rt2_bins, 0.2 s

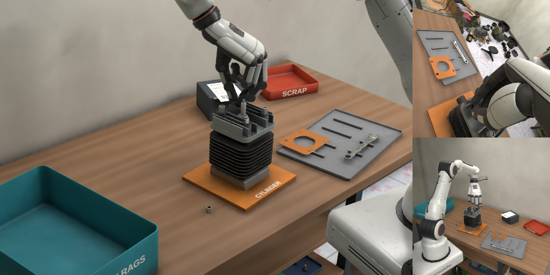R 552 167 205, 0 2 -100, -59 -80 -2, 1, tips 22 54 176, 34 77 178, 8 76 176, -14 57 86, -30 58 77. Base. Camera -661 964 904, 75 -44 -49, -49 -87 2

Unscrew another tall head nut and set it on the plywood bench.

0 128 128 128 129 128 211 255 128 128 128 128 128 128 128 128 128 128 128 127 128 128 127 128 128 128
